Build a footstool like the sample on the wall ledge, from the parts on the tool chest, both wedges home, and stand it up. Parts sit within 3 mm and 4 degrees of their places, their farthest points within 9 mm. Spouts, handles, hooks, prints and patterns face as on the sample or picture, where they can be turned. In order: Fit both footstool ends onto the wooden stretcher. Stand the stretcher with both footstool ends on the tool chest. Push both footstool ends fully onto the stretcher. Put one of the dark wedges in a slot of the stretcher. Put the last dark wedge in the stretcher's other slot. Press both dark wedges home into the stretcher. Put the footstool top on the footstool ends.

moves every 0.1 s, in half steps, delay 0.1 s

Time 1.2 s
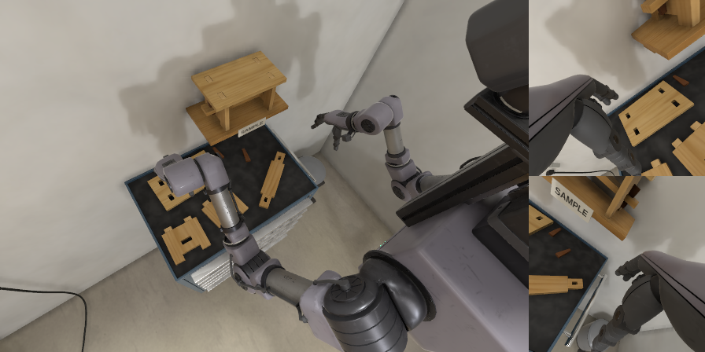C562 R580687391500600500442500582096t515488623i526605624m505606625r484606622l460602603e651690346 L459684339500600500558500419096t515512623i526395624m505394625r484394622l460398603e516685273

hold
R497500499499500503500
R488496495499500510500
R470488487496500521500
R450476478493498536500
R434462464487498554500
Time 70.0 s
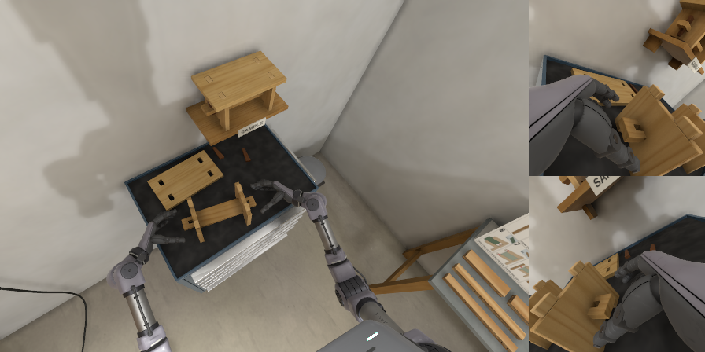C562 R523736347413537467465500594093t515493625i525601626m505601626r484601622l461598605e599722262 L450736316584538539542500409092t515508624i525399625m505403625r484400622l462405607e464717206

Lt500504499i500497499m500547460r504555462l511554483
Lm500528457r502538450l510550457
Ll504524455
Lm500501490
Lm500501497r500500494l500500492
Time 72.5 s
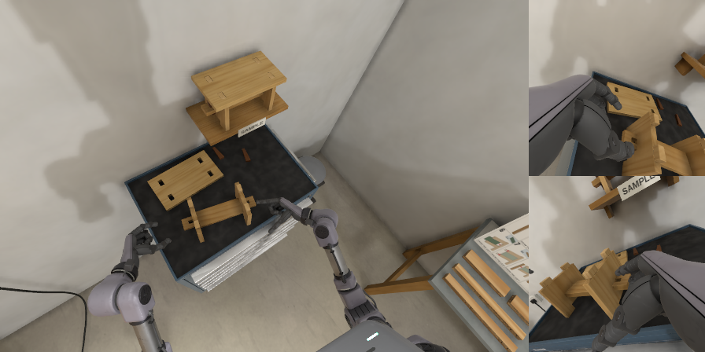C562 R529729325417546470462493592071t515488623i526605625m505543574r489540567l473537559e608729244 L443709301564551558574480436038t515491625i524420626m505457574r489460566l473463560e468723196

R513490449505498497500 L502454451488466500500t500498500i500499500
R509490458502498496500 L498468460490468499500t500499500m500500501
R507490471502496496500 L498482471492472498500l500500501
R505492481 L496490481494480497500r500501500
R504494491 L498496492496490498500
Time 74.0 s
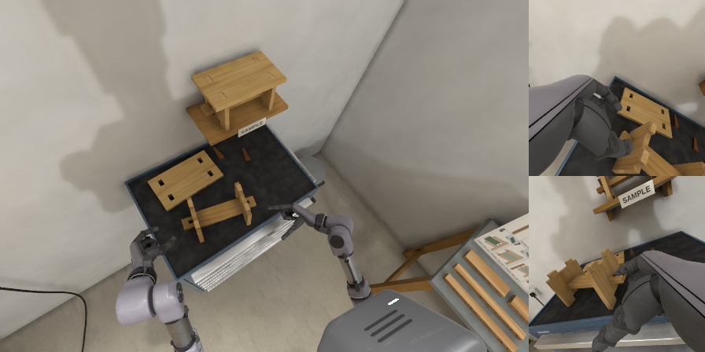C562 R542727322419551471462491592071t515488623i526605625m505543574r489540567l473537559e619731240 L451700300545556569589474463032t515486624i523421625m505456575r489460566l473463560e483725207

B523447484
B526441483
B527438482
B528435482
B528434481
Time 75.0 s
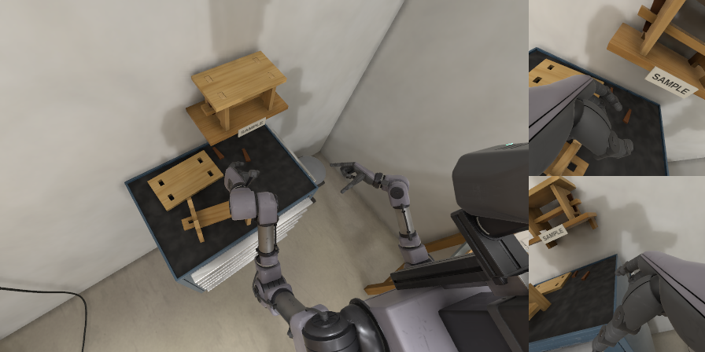C562 R607727371416551482474491596071t515488623i526605625m505543574r489540567l473537559e671731279 L513700361554556563584474452032t515486624i523421625m505456575r489460566l473463560e533725264

B517460489
B514469491
B510478493
B505488496
hold
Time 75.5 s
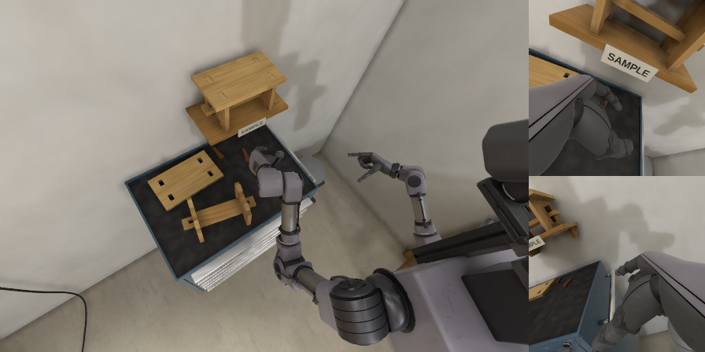C562 R625726383415551484477491597071t515488623i526605625m505543574r489540567l473537559e689731290 L532700376556556561582474449032t515486624i523421625m505456575r489460566l473463560e550725280

hold
hold
hold
hold
hold
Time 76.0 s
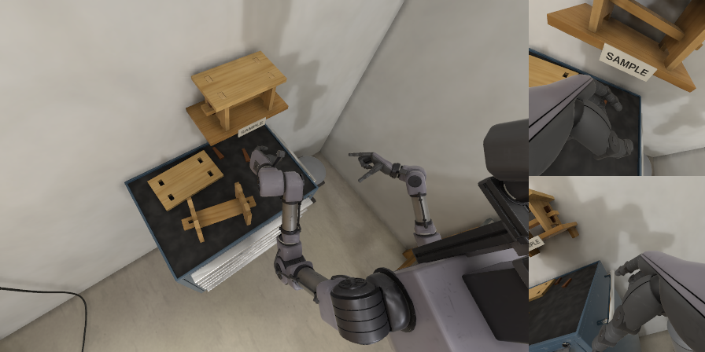C562 R625727383415551485477491597071t515488623i526605625m505543574r489540567l473537559e689731290 L532700376556556561582474449032t515486624i523421625m505456575r489460566l473463560e550725281

R500498496 L496502500497492499500
R501494490501498497500 L491504500495484498500
R506490485501494497500 L485508502492476498500
R506486483501492497500 L479514507490470499500
R506486483500492496500 L477522516488466500500
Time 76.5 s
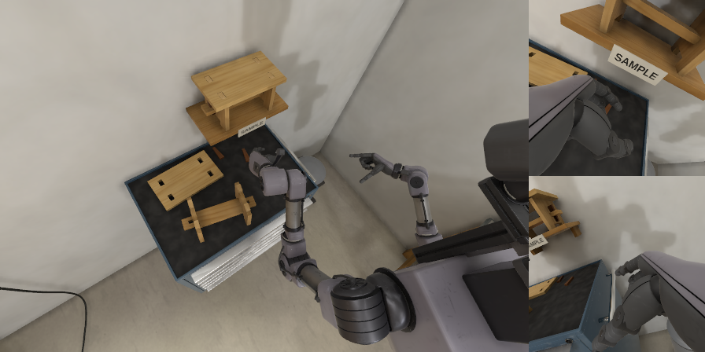C562 R626725381416552483474491596071t515488623i526605625m505543574r489540567l473537559e691731290 L529701376549558565587471461032t515486624i523421625m505456575r489460566l473463560e554725283

R507484484500492496500 L475530521487464501500
R509484488500490496500 L473538529484462500500
R510484490500490496500 L473542534482462501500
R509486492500490496500 L474542535483464503500
R509488492498490497500 L476544534484464504500
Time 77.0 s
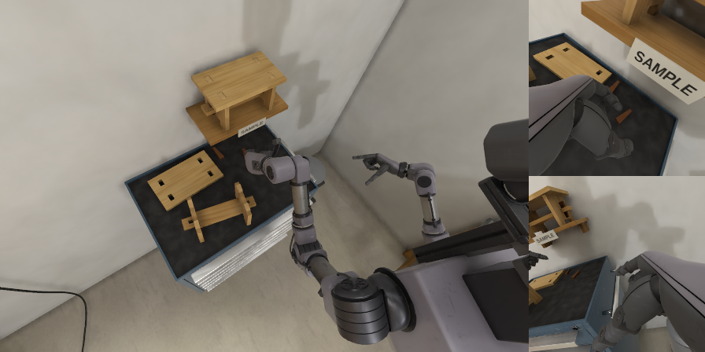C562 R628721377420555476466492594071t515488623i526605625m505543574r489540567l473537559e696729292 L521711383526567569595468495032t515486624i523421625m505457575r489460566l473463560e564722292

R511488491498490497500 L478546533485464506500
R511486491500490496500 L480552534485464506500
R511484491500492496500 L483554530488462507500
R508484491500492496500 L485556527491462508500
R509486488500490496500 L491562526491462508500
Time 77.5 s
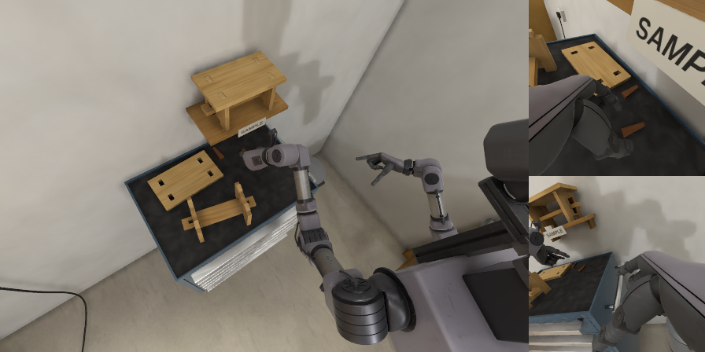C562 R631718374425558469459494591071t515488623i526605625m505543574r489540567l473537559e703726296 L514724391501577564592474530032t515486624i523421625m505457575r489460566l473463560e569717300

R509486488500490496500 L496562521493462508500
R508488491500492496500 L499560514496468509500
R506490490499494498500 L503558510497474506500
R503492494500496500500 L501550506498484505500
R501496497500498500500 L499536503
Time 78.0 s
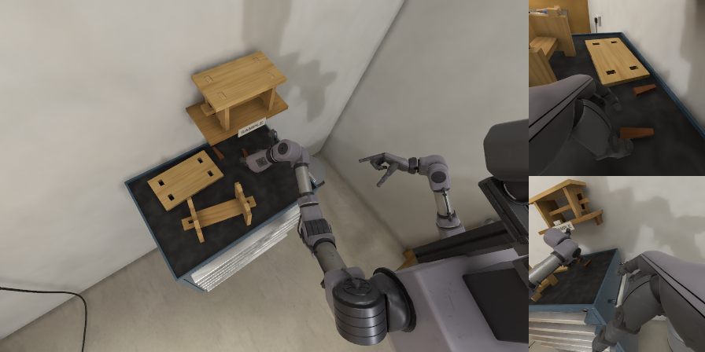C562 R633715371429560464452496588071t515488623i526605625m505543574r489540567l473537559e709724299 L513740396478579557581482556032t515486624i523421625m505457575r489460566l473463560e570712306

L499520498500498500500
hold
hold
hold
L498506501t500499500i500501500
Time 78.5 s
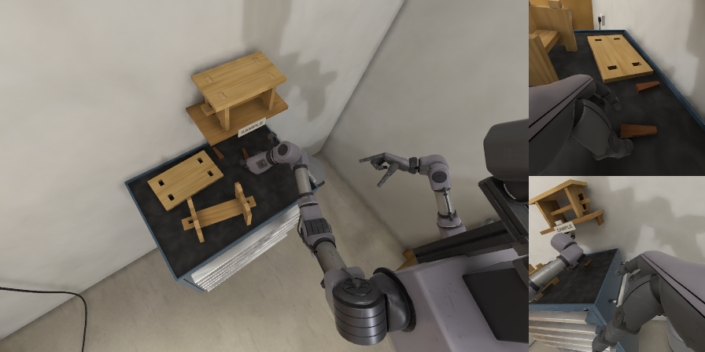C562 R633715371429560464452496588071t515488623i526605625m505543574r489540567l473537559e710723299 L513743396476579557580483557032t515486624i523421625m505457575r489460566l473463560e570712307

L498514504t500495500i500505500
L498524508
L496530509500502500500t500496500i500504500
L497528506t500496500i500504500
L499522503t500496500i500504500
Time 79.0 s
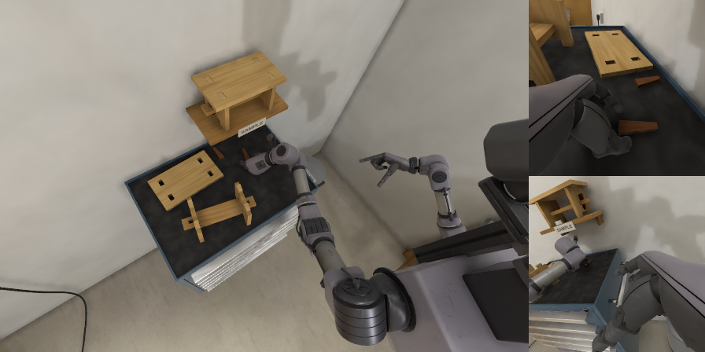C562 R633715371429560464452496588071t515488623i526605625m505543574r489540567l473537559e710723299 L512749397477579557581483557024t515481624i523427625m505457575r489460566l473463560e569711307

L501512502t500496500i500504500
L500506500t500496500i500504500
Lt500496500i500504500
Lt500496500i500504500
Lt500496500i500504500
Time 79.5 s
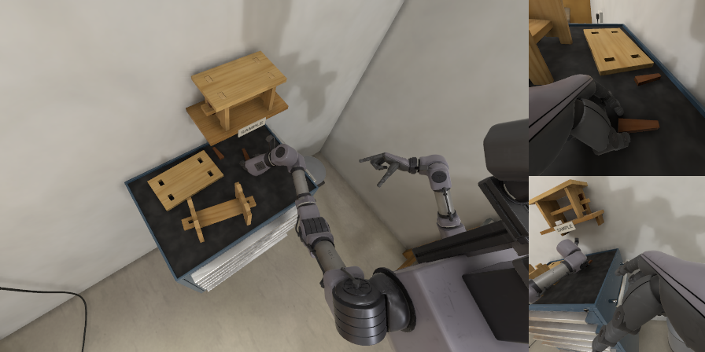C562 R633715371429560464452496588071t515488623i526605625m505543574r489540567l473537559e709723299 L512751398476579557581483557016t515475624i522432625m505457575r489460566l473463560e568711307

Lt500496500i500505500
Lt500495500i500505500
Lt500496500i500505500
Lt500501500i500503500
Lt500493497i499508497m500500499r500500499l500500499
Rt500502501i500498501 L502502499t502484495i499516494m500500497r500500497l500500497
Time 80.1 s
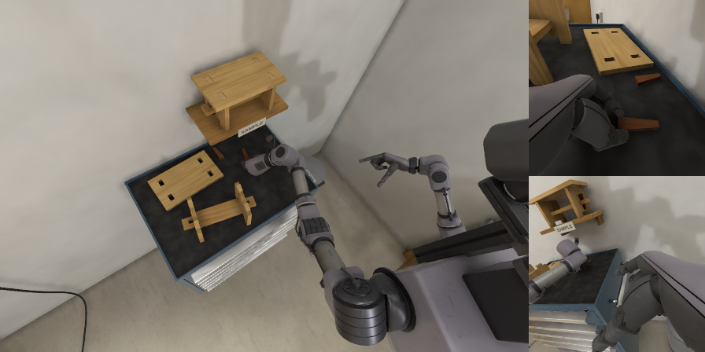C562 R633715371429560464452496588071t515488623i526605625m505543574r489540567l473537559e709723299 L512751398476579557581483557009t515471625i522436626m505457575r489460566l473463560e568711307

Rt500505501i500495501 L502494499t502477492i498521491
R501500502t500508501i499492501 L500482500500502500500t503481494i499517493m500500497r500500497l500500497
R501502511506498499500t500510501i499491500 L495468498502510503500t503489497i499510497m500500497r500500497l500500498
R500502521513498499500t500511501i499491500 L486462496503518505500t504492498i499508497m500500497r500500497l500500498
R502504531521496497500i499490500 L476464490505526509500m500500497r500500497l500500498
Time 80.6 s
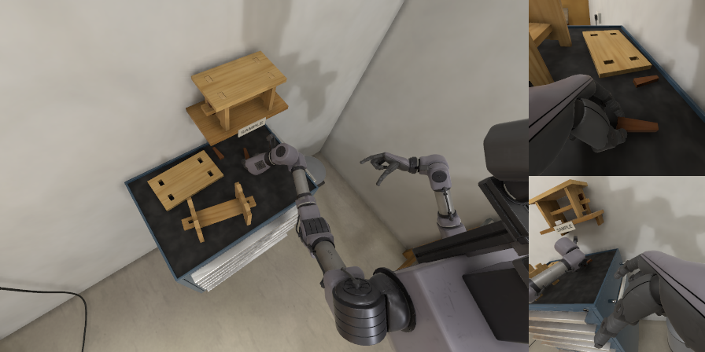C562 R634715372429561464451495587060t515495624i525596626m505543574r489540567l473537559e709723300 L512747398478578558582483554006t513469624i522438625m505456570r489460562l473462556e569712307

R502508540529496495500i499490500 L467466486504530511500m500500497r500499497l500500498
R504508548534496495500t500502498i499490500 L460464482505530513500t502490497i499510497m500500497r500499497l500499498
R504506551536494495500t500506499i499490500 L450456478504530511500t501491498i499509498m500500497l500499498
R503506554540494493500t500509500i499489500 L440452472502528508500m500500497r500499498
R503504554541496491500t500510500i500495500 L431448468503524505500i499509497m500499498l500499499
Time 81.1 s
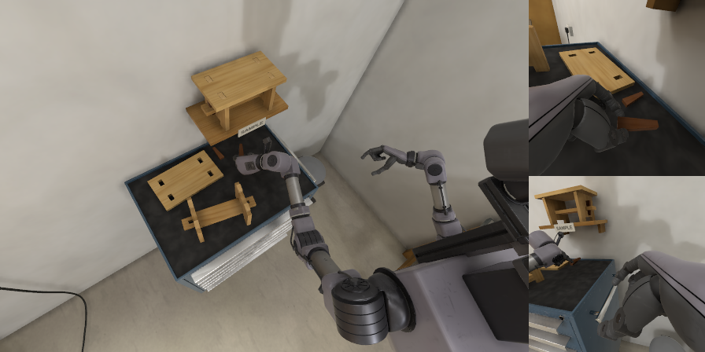C562 R635717383433571479447474581041t515506624i523580626m505543574r489540567l473537559e705723304 L503737394487575565595490531007t515469624i522437625m505456565r488459557l473462553e564719297

R503504554540496489500t500510500i500495500 L425444465504522502500
R502502552538496490500t500509500i500497500 L425442462502522499500t502491498m500499499r500498499l500499499
R502502552538496490500t500498500 L431438459501524497500
R504502551538496490500t501510498i499485496m500500499r500500498l500501499 L439436457501524497500
R504504551537498488500t500501500i500499500m500501500r500500499l500501500 L454436455500526500500
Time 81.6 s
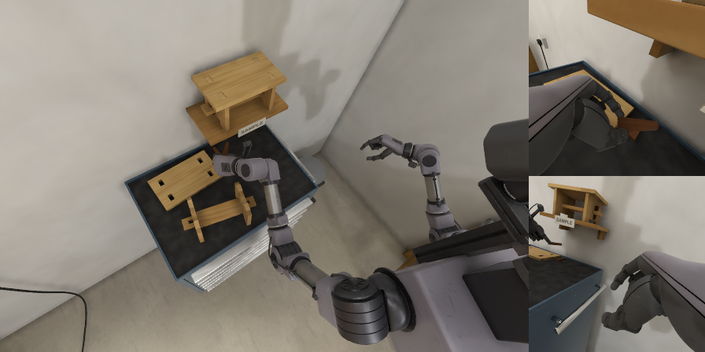C562 R635718398440580503441453565024t515518625i523571626m505543574r489540567l473537559e700723310 L485722384500573568599491509008t514469624i522438625m505455563r488457555l472460551e544721287

R505506553536498486500t499504500m500500501 L470438455501530502500
R504508551533498486500m500500501r500500501l500500501 L492446458500532504500t503491497l500499500
R505510550531500485500 L510452460499532507500t503489497i499510497
R505510541525500488500 L515468471500526504500
R501508527517500493500 L512484484499516503500t502487496i499512496
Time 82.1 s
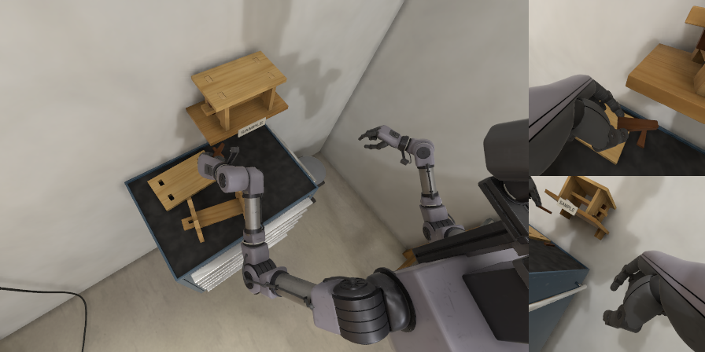C562 R636719412447581525434442548020t515522624i523570626m505544575r489540566l473538560e694722316 L480708374515573567599493486008t515469624i522438625m505455563r488457555l472460551e522716272

L509494495500508500500t502490497i499510497
Lt502491498i499509497
R500500500
hold
hold
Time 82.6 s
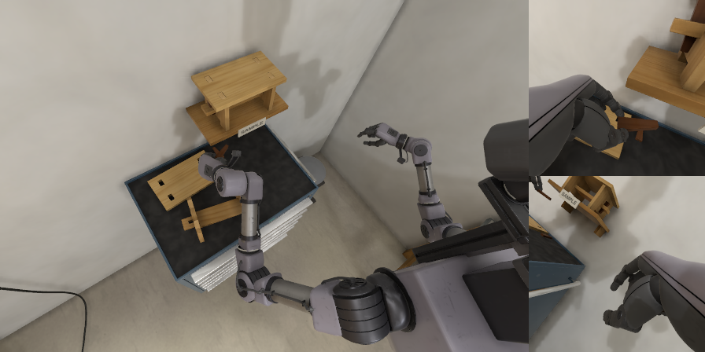C562 R637721417451581533431441542020t515522624i523570626m505544575r489540566l473538560e693722317 L482705371520574565597495475008t515469624i522438625m505455563r488457555l472459551e518715268

hold
B500503503
B499510513
B497521528
R494502497500500500500 L494498497 B496531543
